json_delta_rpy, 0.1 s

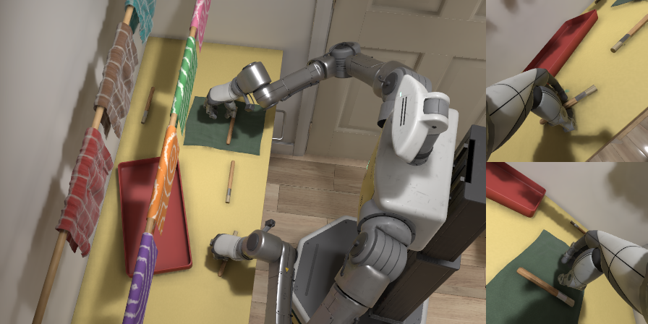R 614 -248 817, 0 0 -100, 99 15 0, 24, tips 15 30 135, 25 71 136, 6 71 135, -11 71 131. L 462 192 764, 0 0 -100, -100 6 0, 12, tips 17 -32 122, 18 -73 124, 7 -47 80, -11 -43 71. Base. Camera 265 745 2441, 13 -46 -88, -96 -27 0

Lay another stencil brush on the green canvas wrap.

{"left": {"position": {"x": 0.1, "y": 0.9, "z": -1.2}, "grip": 0.11, "index": {"index_x": 0.1, "index_y": 1.9, "index_z": -0.7}}}
